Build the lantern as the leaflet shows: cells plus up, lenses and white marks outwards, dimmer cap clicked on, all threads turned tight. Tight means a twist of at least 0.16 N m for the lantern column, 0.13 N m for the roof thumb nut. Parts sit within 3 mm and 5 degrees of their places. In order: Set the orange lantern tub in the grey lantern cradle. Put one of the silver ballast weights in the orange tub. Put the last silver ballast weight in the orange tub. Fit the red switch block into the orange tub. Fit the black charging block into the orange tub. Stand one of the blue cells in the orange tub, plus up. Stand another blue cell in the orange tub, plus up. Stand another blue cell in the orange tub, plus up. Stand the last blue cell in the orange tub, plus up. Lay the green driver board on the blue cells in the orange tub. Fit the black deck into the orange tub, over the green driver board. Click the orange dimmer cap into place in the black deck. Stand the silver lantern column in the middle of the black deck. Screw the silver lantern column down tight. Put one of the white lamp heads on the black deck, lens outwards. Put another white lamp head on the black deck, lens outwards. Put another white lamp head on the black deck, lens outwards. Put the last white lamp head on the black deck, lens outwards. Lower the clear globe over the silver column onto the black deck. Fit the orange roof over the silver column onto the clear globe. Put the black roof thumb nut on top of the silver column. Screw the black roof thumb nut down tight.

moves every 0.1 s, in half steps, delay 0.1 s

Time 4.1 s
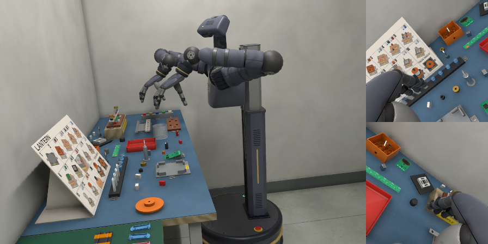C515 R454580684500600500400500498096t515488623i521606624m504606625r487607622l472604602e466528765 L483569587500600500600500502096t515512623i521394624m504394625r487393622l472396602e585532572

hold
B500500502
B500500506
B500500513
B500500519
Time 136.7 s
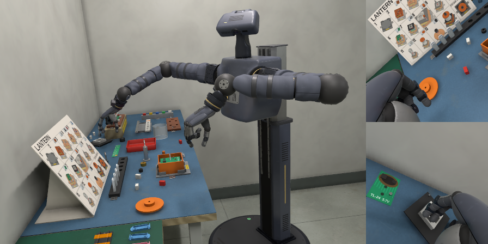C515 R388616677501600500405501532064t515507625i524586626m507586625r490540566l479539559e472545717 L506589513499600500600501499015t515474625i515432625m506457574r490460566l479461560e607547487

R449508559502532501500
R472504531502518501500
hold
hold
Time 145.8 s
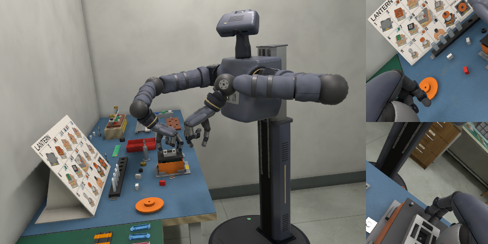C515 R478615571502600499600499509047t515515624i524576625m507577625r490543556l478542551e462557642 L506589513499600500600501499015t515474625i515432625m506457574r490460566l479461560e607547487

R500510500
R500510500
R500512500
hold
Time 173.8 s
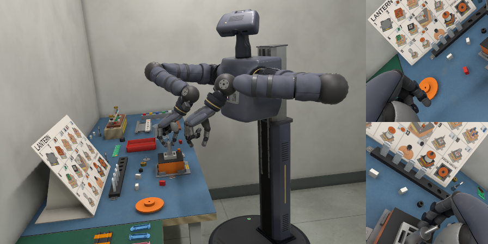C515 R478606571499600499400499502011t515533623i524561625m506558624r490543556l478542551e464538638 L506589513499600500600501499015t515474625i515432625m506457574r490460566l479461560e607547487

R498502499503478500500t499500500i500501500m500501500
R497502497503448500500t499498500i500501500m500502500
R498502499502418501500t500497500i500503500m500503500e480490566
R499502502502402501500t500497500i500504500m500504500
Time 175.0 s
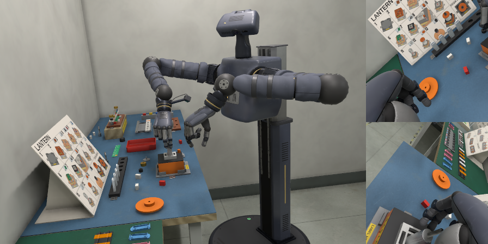C515 R478606571499600500506500400028t515525624i524568625m506568625r490541565l478540558e459534669 L506589513499600500600501499015t515474625i515432625m506457574r490460566l479461560e607546487

R497500500500438500500l501500501e488572505
R499502502500432500500r500499501
R499502502500424500500
R498500499502416501500l500499501
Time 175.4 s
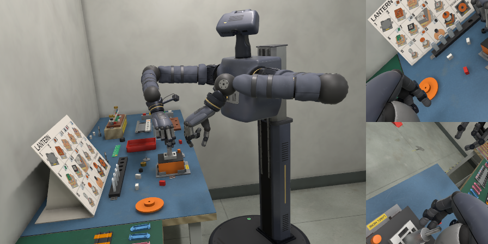C515 R477607571499600500554500416028t515525624i524568625m506568625r490540566l479540559e457548668 L506589513499600500600501499015t515474625i515432625m506457574r490460566l479461560e607546487

R500500497502408501500
R501500498501402498500e510526415
R501500498501400498500
R500500497502400501500
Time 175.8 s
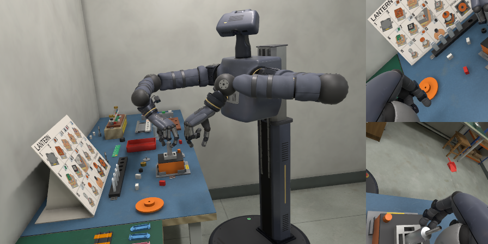C515 R477606571500600500596500471028t515525624i524568625m506568625r490540566l478539559e459555652 L506589513499600500600501499015t515474625i515432625m506457574r490460566l479461560e607546487

R501502498500400503500e529494405
R500500500502418501500
R498498499502458501500
hold
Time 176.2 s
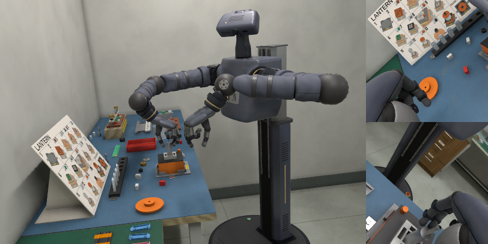C515 R477606570501600500597499526028t515525624i524568625m506568625r490540566l478539559e464555637 L506589513499600500600501499015t515474625i515432625m506457574r490460566l479461560e607546487

R497502503500498503500
hold
R500500500
Rt500506500i500493500m500494500
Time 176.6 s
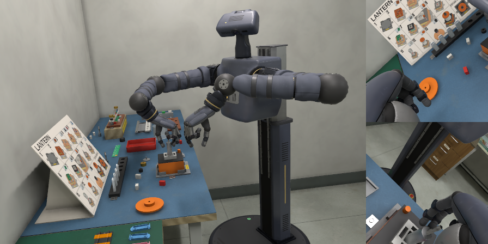C515 R477607570500600500596500527028t515525624i524568625m506568625r490540566l478539559e464554637 L506589513499600500600501499015t515474625i515432625m506457574r490460566l479461560e607546487

R502500501t500510500i500490500m500490500
R500500503t500507500i500495500m500493500
Rt500501499i499500499m500502499r500500499
Rt501505498i499498498m500501499r500500497l501501498
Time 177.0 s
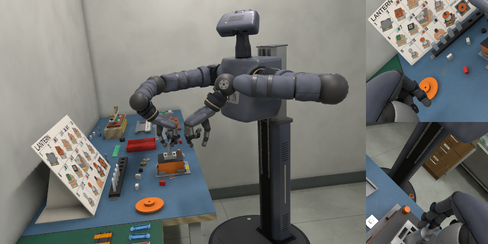C515 R477606570499600500596501527015t515532624i524563626m506561625r490540566l478539559e464554637 L506589513499600500600501499015t515474625i515432625m506457574r490460566l479461560e607546487

Rt501509497i499495498m500498498
R500500500500508500500t501503499i499498499m500499500r500500497l501500497
R502500501500522500500t500503499i499496499m500498500r500500497l500500498
R500500503500546500500t501505499i499495499r500500497l500500498
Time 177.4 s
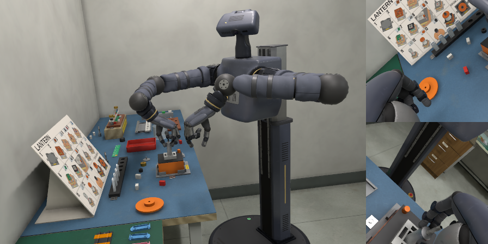C515 R477607570499600500598501519014t515533623i523563625m506562624r490540562l479539556e463555639 L506589513499600500600501499015t515474625i515432625m506457574r490460566l479461560e607547487

R499500502500578500500t501507498i500494499m500497499r500500497l500500498e476502571
R499500502499602502500t502509498m500497499r500500497l501501498
R500500503497610500500t502510497i499494498m500496498l501501498e476486602
R500500503497606500500t502511497i498493498m500496498r500501498l500501498
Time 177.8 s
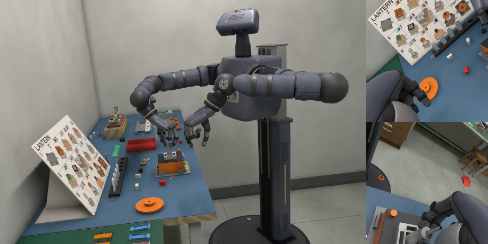C515 R477607571499600501588502453012t514534623i524562625m506561624r490540559l479540554e458554657 L506589513499600500600501499015t515474625i515432625m506457574r490460566l479461560e607546487

R502500501498598499500t503512496m500496498r500501498l500500498e492460579
R503500500497592500500t503513496i499492497m500495498l500501498e500434554
R503500500497580500500i499492498r500501499
R503500500498568499500l500501499
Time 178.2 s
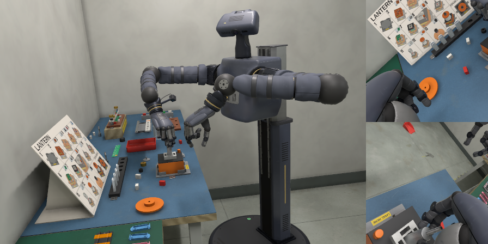C515 R477607571499600500539501408012t514534623i524561625m506560624r490541557l479541551e458542669 L506589513499600500600501499015t515474625i515432625m506457574r490460566l479461560e607547487

R501500498498562499500
R503500500500560500500t504513496r499501499
R503500500500562500500e505480491
R501500498500564500500
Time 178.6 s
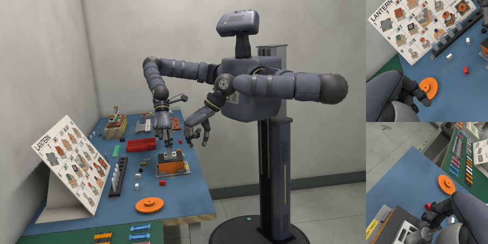C515 R477607571499600500494500400012t514534623i524561625m506560624r490542556l478542551e459533669 L506589513499600500600501499015t515474625i515432625m506457574r490460566l479461560e607547487

R501500498500568500500
R501500498499580502500
R503500497499594502500
R501500496499604502500e511502414
